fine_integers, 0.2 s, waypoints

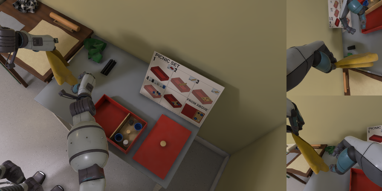R 630 -178 292, 4 72 -69, 100 -1 5, 37, tips 21 29 153, 30 86 155, 6 86 154. L 667 -6 428, 38 52 -76, -68 72 14, 0, tips 16 -53 152, 30 -60 154, 6 -65 155. Base. Camera 327 -746 1287, 38 23 -90, 54 -84 1
63046,-17833,29187,-17528,-17772,-7949,3678,2143,2923,15286,2955,8636,15460,586,8647,15435,66658,-573,42824,-8688,23532,5015,0,1611,-5300,15192,2986,-6019,15415,574,-6520,15505,0,0,0

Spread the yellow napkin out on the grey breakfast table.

61498,-17813,27808,-18334,-16124,-9211,3718,2124,2933,15289,3015,8621,15401,540,8629,15384,66731,-520,42907,-7565,23084,5269,0,2470,-7975,14047,2791,-4097,14532,655,-5391,14970,8,37,0
